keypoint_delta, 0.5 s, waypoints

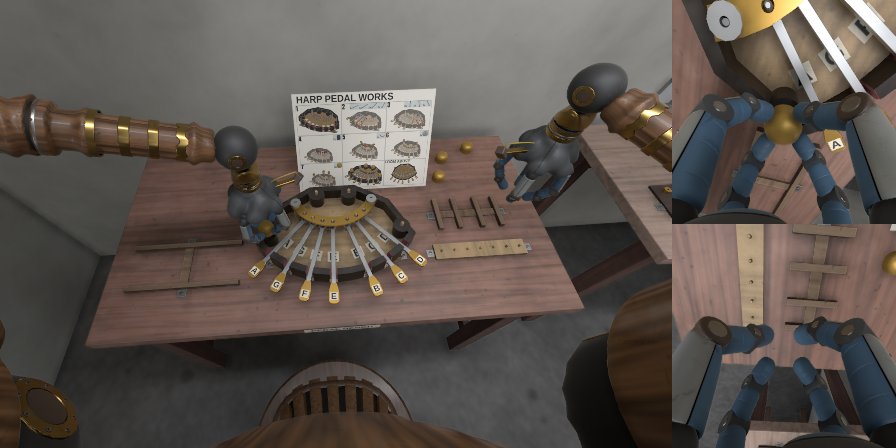R 456 619 486, 0 100 0, 60 0 80, 38, tips 0 -29 179, 29 0 179, 0 29 179, -28 0 179. L -188 699 425, 0 100 0, 93 0 -36, 35, tips 0 27 177, 28 0 178, 0 -28 177, -27 0 178. Base. Head -4 58. Camera 818, 0 85 53, 100 0 0

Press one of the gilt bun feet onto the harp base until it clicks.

R500500500503500503497500496t500500500i500500500m500500500r500500500 L500513500486499506514499495t500477487i466501479m500532480r534499478 B500500500
